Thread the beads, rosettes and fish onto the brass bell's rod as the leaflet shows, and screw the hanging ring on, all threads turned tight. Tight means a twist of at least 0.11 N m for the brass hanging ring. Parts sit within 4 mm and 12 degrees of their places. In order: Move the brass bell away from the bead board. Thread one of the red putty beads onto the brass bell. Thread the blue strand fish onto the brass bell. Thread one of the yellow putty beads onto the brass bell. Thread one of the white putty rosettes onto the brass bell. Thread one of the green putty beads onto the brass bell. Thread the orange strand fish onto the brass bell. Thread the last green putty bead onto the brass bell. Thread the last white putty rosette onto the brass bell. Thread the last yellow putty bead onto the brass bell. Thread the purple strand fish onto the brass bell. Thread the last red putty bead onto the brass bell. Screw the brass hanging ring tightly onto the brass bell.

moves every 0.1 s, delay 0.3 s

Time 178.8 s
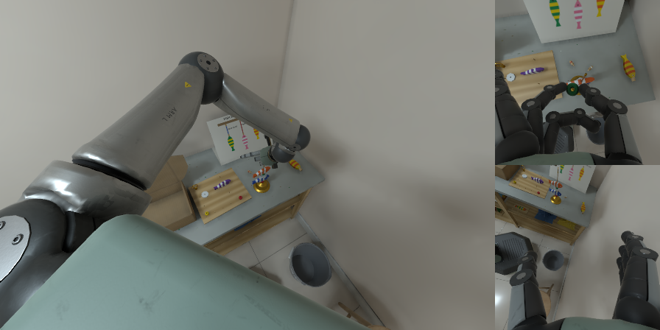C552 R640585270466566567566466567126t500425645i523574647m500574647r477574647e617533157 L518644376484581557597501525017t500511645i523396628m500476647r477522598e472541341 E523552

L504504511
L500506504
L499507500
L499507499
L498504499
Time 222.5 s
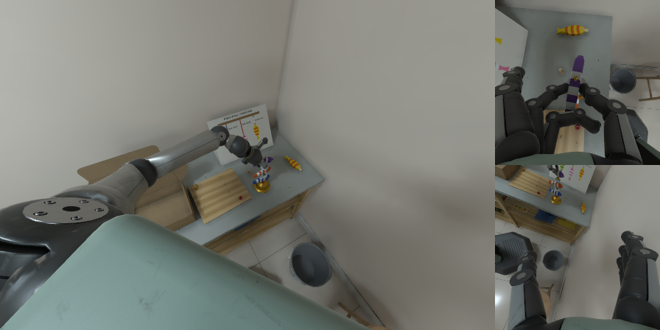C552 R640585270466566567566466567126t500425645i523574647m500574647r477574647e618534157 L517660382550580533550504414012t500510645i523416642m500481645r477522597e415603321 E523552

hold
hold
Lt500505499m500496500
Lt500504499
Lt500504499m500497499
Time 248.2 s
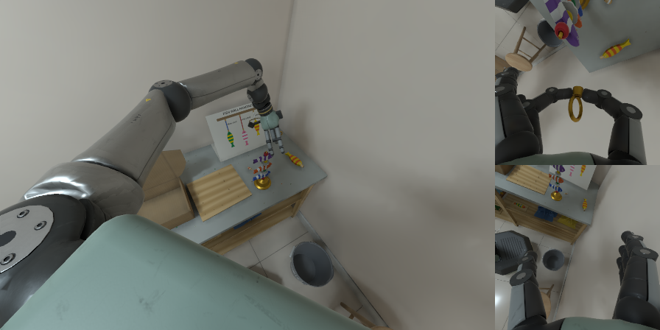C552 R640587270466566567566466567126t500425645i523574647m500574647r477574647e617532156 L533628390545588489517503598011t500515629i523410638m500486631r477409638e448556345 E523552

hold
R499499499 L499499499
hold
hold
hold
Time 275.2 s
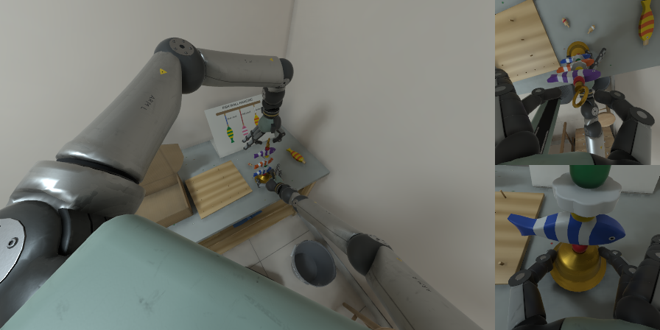C552 R521695382458549576584489553063t500458646i523603628m500540647r477603628e573614269 L520629384501600499596500528046t500533629i523399630m500469631r477397629e463535342 E523552

L501498499500445500500
L501500498500446500500e503503500
L500500499500445501500e503501499
L500499499500446500500e504499499
L500500498500446500500e505499499
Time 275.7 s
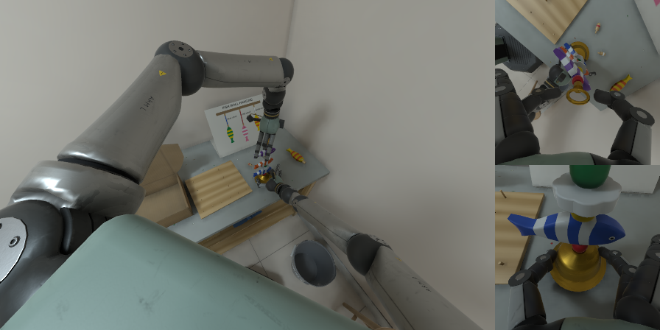C552 R521696382458549576584489553063t500458646i523603628m500540647r477603628e573614269 L520630384501600500513500599046t500533629i523399630m500469631r477397629e462537342 E523552

L500499499500446500500e506500499
L501499499500445500500
L500499499500445500500e504504500
L499500499500446501500e505500499
L501499499500446500500e506501499
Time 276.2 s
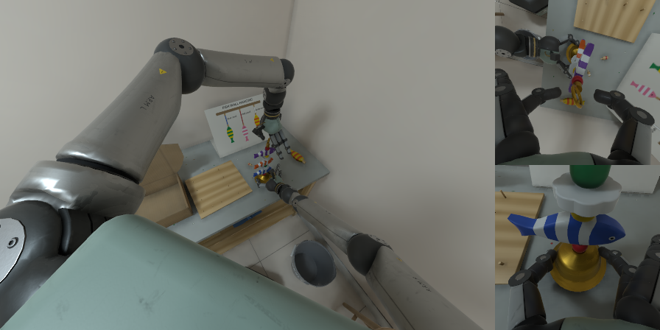C552 R521695382458549576584489553063t500458646i523603628m500540647r477603628e573614269 L521629384501600500428500569046t500533629i523399630m500469631r477397629e462535342 E523552

L500499499500445500500e505501499
L500499499500446500500e505500499
L500499499500445500500e506501499
L500500499500445500500e506502499
L500499499500445500500e506501499
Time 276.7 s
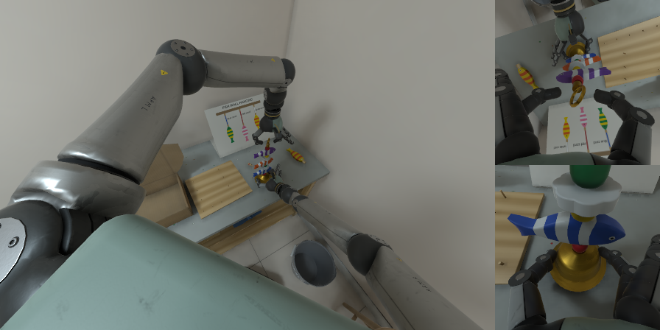C552 R521696382458549576584489553063t500458646i523603628m500539647r477603628e573614269 L521629384500600500407500463046t500533629i523399630m500469631r477397629e463536342 E523552

L500499499500446500500
L499500498500448501500e501509501
L499500498500451501500
L500499499501463500500
L500500499501476500500
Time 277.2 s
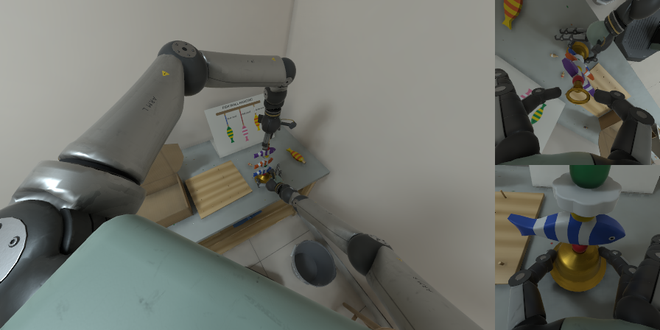C552 R521695382458549576584489553063t500458646i523603628m500539647r477603628e573614269 L521629384499600500484500401046t500533629i523399630m500469631r477397629e464538342 E523552

L499499499500488500500
hold
hold
hold
hold
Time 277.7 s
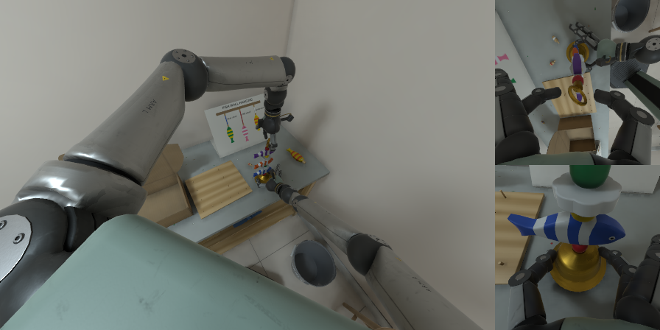C552 R521696382458549576584489553063t500458646i523603628m500540647r477603628e573614269 L521629384499600500524500403046t500533629i523399630m500469631r477397629e463540343 E523552

hold
L499500499
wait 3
Lt500498500m500504500
Lt500497500m500505500
Lt500497500m500505500
Lt500494500m500505500
Lt500494500m500505500
Lm500505500
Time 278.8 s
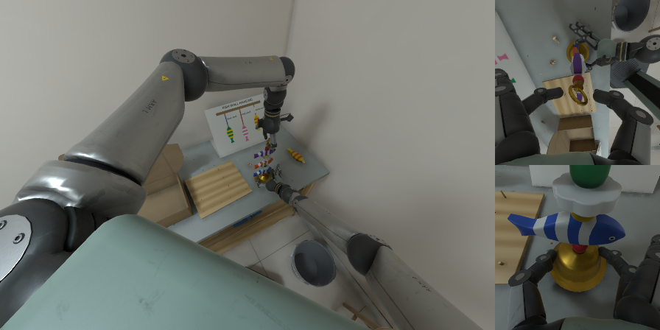C552 R521696382458549576584489553063t500458646i523603628m500540647r477603628e573614269 L520629385499600500524500403041t500531629i523399630m500473631r477397629e463540343 E523552

Lt500496500m500505500
Lm500505500
Lt500497500m500505500
Lt500496500m500505500
Lt500496500m500505500
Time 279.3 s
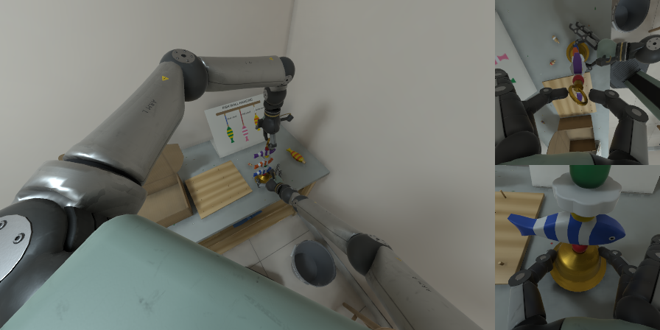C552 R521696382458549576584489553063t500458646i523603628m500540647r477603628e573614269 L520629385499600500524500403026t500525629i523399630m500481631r477397629e463540343 E523552

Lt500496500m500505500
Lt500495499m500505500
Lt500501499m500505500
Lt500498498m500504498
Lt500494496i500501501m500510493r500504504
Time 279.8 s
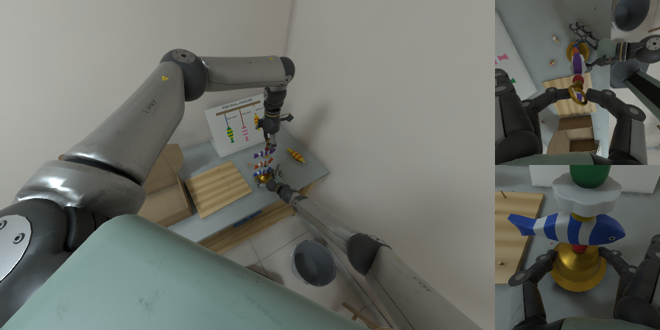C552 R521696382458549576584489553063t500458646i523603628m500540647r477603628e573614269 L521629384499600500524500403016t500520630i523399630m500487631r477397629e463540343 E523552

Lt500490495i500505504m500513491r500506505
Lt500494497i500508507m500508495r500506505
L499499499500504500500t500495497m500504498r500506505
L499499499500512500500t500492497i500506505m500506499r500506505
L499499499500525500500t500495499i500507505m500502501r500507505e505494498
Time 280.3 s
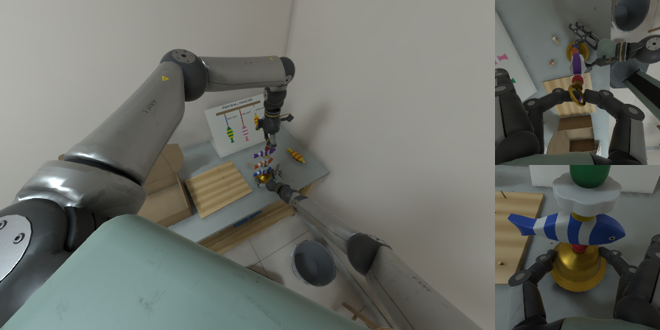C552 R521696382458549576584489553063t500458646i523603628m500540647r477603628e573614269 L521629384499600500524500403000t500515627i523403634m500499624r477403633e463540343 E523552

L500499499500540500500i500505503m500502502r500506504
L500500499500550500500t500494499m500505499
L500500499500554500500t500498502i500485488m500497504r500487490e505489497
L500499499500555500500t500495502i500483487
L500500499500556500500
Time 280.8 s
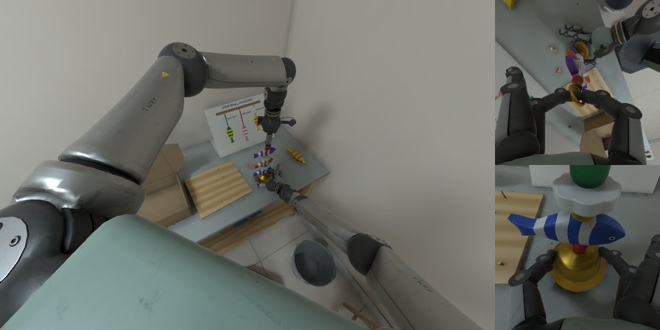C552 R521695382458549576584489553063t500458646i523603628m500540647r477603628e573614269 L521629384499600500477500403000t500513627i523413641m500499627r477411639e463537342 E523552

L500501499500556499500t500495500e506489496
L500501499499556499500t500499499m500501500e504493497
L500501499500557500500t500495497i500499499m500508496r500501501e503499499
L501501499500557500500t500491493i500503502m500515490r500505504e503502500
L501501498500556500500t500488492i500506505m500518487r500507506e503502500
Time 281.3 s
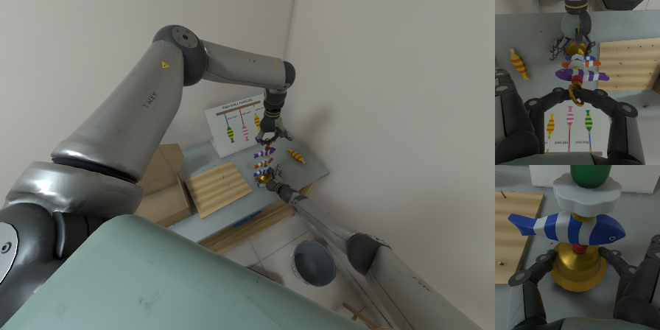C552 R521695382458549576584489553063t500458646i523603628m500540647r477603628e573614270 L521629384500600501401500483000t500510629i523399631m500495630r477398629e465529341 E523552

L500500498500556500500i500507505r500506505
L500499498500557500500i500505504r500506505e504499499
L500500498500557500500r500506505e503502500
L499500498500556500500i500501501m500517488r500506504e503502500
L499500498500556500500e503502500
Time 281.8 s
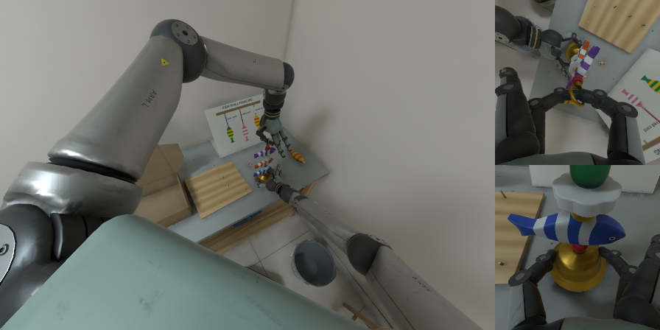C552 R521696382458549576584489553063t500458646i523603628m500539647r477603628e573614269 L521629384500600501438500579000t500509628i523410639m500498629r477405635e465528340 E523552

L499500498500557500500r500504502e504502500
L499500499500556500500r500505503e505501499
L499500499500557500500r500506503e504504500
L499500499500556500500r500506503e503503500
L499500499500556500500e504503500
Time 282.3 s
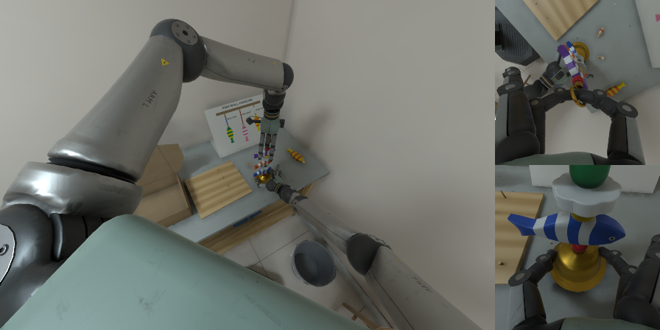C552 R521696382458549576584489553063t500458646i523603628m500540647r477603628e573614269 L520630384501600500540500592000t500509628i523411640m500498629r477413641e465528340 E523552

L500500499500556500500r500504502e504502499
L500500499500556500500r500504502e504504500
L500500499500557500500e504504500
L500500499500556500500r500503501e503504500
L500500499500556500500
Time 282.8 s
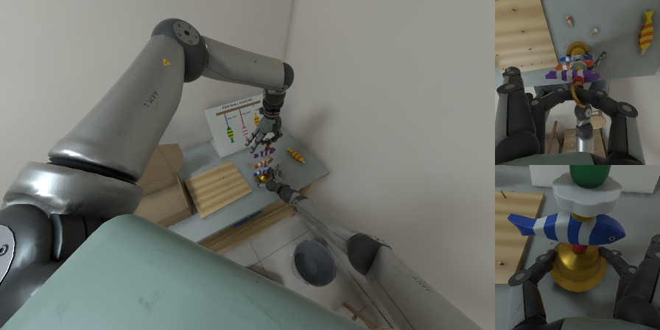C552 R521696382458549576584489553063t500458646i523603628m500539647r477603628e573614269 L520629384500600499600500509000t500509628i523411640m500498629r477420644e466528340 E523552

L500500499500556500500e505498498
L500499498500554500500
L499500499500544500500
L499500499500530500500
L499499499500518500500
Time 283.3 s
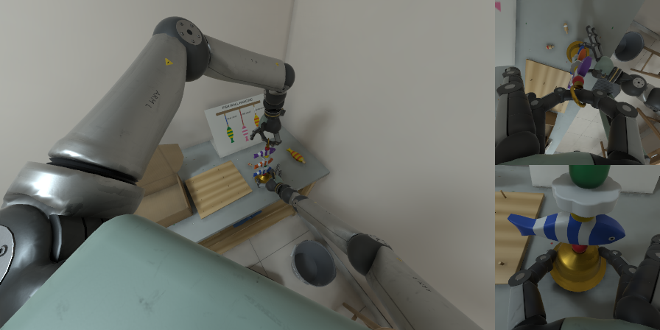C552 R521696382458549576584489553063t500458646i523603628m500539647r477603628e573614269 L521629384499600500556500417000t500509628i523411640m500497629r477423645e467527339 E523552

hold
hold
hold
Lt500492494i500499499m500513490r500497499
L499500499500500500500t500503500i500494496m500497498r500488494
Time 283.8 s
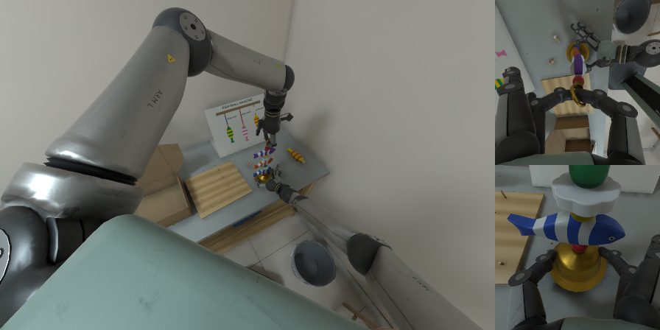C552 R521695382458549576584489553063t500458646i523603628m500539647r477603628e573614269 L521629384499600500529500404000t500509628i523411640m500497629r477423645e468525338 E523552

Lt500517502i500490492m500480501r500481489
Lt500518501i500489491m500475502r500482488
Lt500521502m500477502r500487491
Lt500517502i500495495m500486501r500491493
Lt500509501
hold
L500499499500495500500
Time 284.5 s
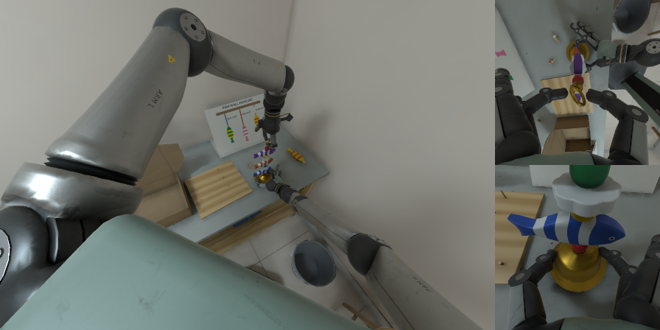C552 R521696382458549576584489553064t500458646i523603628m500539647r477603628e573614269 L520630384499600500528500404036t500527629i523400631m500473630r477401632e468525338 E523552

L500499499500488500500t500500499i500500501
L500499499500476500500
L499499499500461500500i500500501
L499500499500450500500
L499500498500445500500
